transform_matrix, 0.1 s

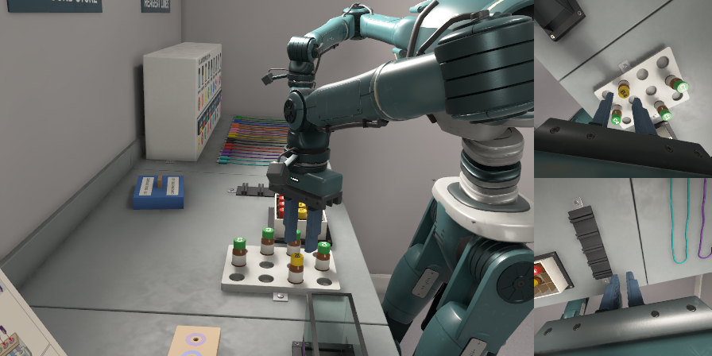R 344 -266 139, -1 0 -100, -1 -100 0, 13. L 356 243 86, -1 0 -100, 71 -70 -1, 34. Base. Camera 414 942 426, 0 -95 -32, -100 -2 5
right matrix: 1.000 -0.006 -0.007 0.344 -0.006 -1.000 -0.005 -0.266 -0.007 0.005 -1.000 0.139; gripper: 0.013
left matrix: 0.705 0.710 -0.007 0.356 0.710 -0.705 0.005 0.243 -0.001 -0.008 -1.000 0.086; gripper: 0.034
base: 0.000 0.000 0.000

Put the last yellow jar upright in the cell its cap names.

right matrix: 1.000 -0.006 -0.007 0.344 -0.006 -1.000 -0.005 -0.266 -0.007 0.005 -1.000 0.138
left matrix: 0.704 0.710 -0.006 0.357 0.710 -0.704 0.005 0.242 -0.001 -0.008 -1.000 0.079
